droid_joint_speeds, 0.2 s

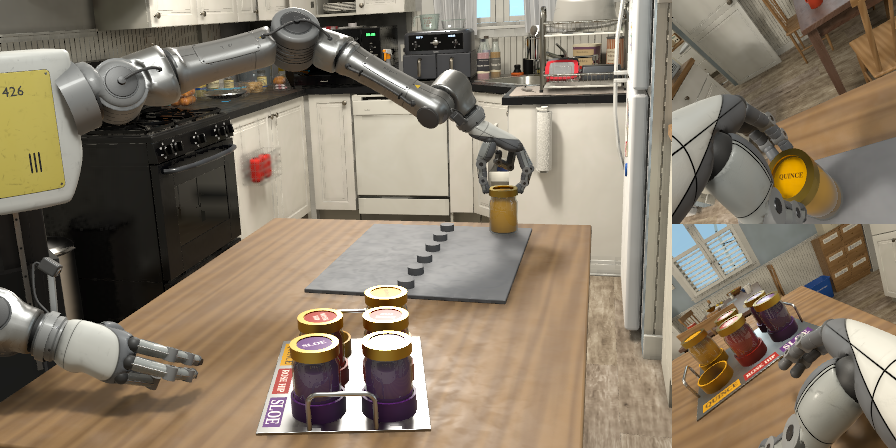R joints 43 33 -67 99 18 -21 109, 624 98 44, -12 88 -47, 99 14 0, 76, tips 11 5 133, 25 97 135, 7 97 135, -11 43 71. L joints 24 104 -66 67 96 -27 41, 389 948 108, 0 0 -100, -56 -83 0, 52, tips 13 -16 134, 26 -84 135, 6 -84 135, -11 -47 60. Torso joints 756. Base. Camera 1614 -246 484, -82 51 -25, 54 84 -6

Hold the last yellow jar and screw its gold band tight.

[-0.01, 0.02, 0.01, 0.02, 0.00, 0.01, 0.00, 0.27, 0.000, 0.000, 0.000, 0.000, 0.000, 0.000, 0.000, 0.000, 0.000, 0.000, 0.000, 0.000, -0.02, 0.33, -0.01, 0.61, -0.42, 0.01, 0.60, 0.64, 0.000, 0.000, 0.000, 0.000, 0.000, 0.000, 0.000, 0.000, 0.000, 0.000, 0.000, 0.000, 0.000, 0.000, 0.000, 0.00]
